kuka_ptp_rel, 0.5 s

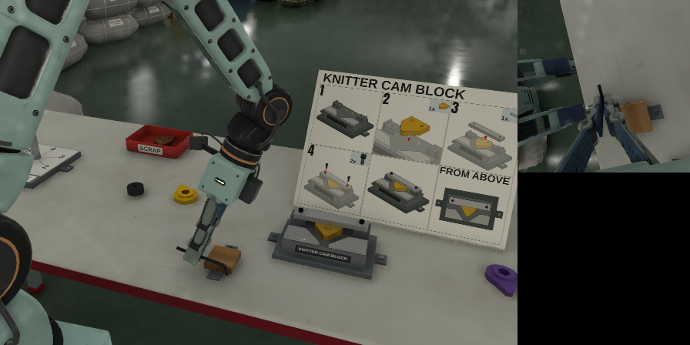R joints 19 29 -13 116 20 60 -128, 345 -120 45, -21 35 -91, 96 -9 -26, 4. Torso joints 287. Base. Camera -229 -340 530, 86 17 -48, 21 -98 3

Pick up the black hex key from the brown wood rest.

PTP_REL {A1 5.52, A2 -7.90, A3 2.76, A4 9.14, A5 7.67, A6 -10.65, A7 -12.53}
GRIP(0.0)
